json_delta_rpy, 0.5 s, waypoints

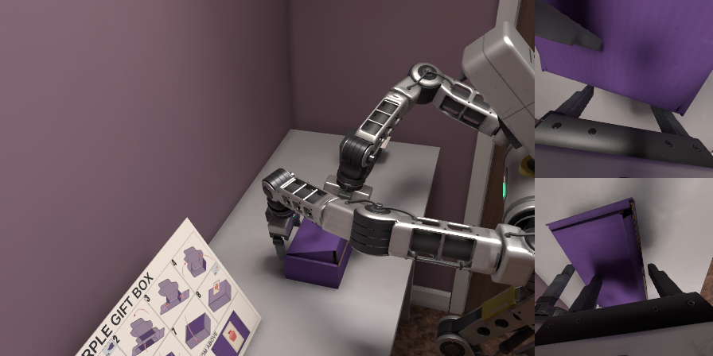R 471 21 99, 18 14 -97, -98 1 -18, 81. L 589 61 61, 0 -24 -97, 1 97 -24, 100. Base. Camera 211 1065 960, 33 -77 -55, -94 -34 -7

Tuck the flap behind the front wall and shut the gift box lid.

{"right": {"position": {"x": -3.9, "y": 0.0, "z": -17.8}, "rotation": {"roll": 0.3, "pitch": 6.1, "yaw": 0.0}}, "left": {"position": {"x": 0.5, "y": -0.1, "z": -0.3}, "rotation": {"roll": 0.0, "pitch": 0.1, "yaw": -0.1}}, "base": {"forward": 0.1, "left": 0.0, "turn_left": 0.0}}
